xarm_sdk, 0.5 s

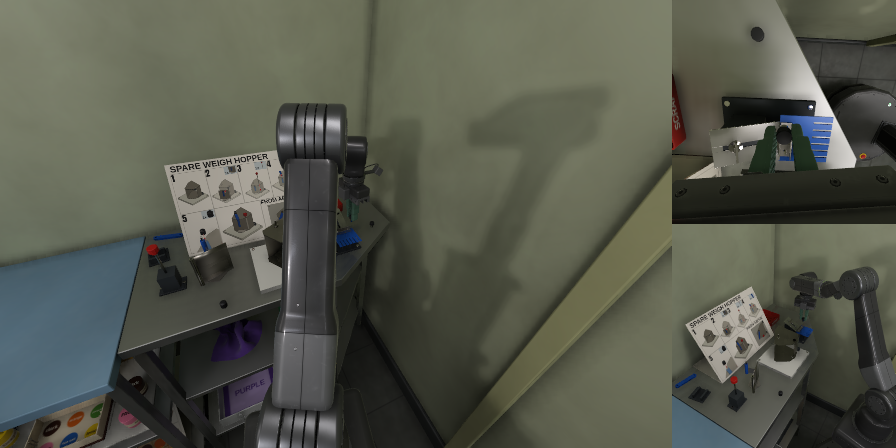R 614 -226 110, 0 0 -100, -95 -33 0, 16. Base. Camera -82 -20 601, 79 -17 -59, -21 -98 0
arm.set_servo_cartesian([613.9, -225.6, 109.6, 179.8, 0.0, -71.0])
arm.set_gripper_position(126)
base.move(0.0, 0.0, 0.0)

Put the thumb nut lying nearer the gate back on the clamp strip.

arm.set_servo_cartesian([599.7, -174.7, 99.3, 180.2, 0.0, -28.6])
arm.set_gripper_position(73)
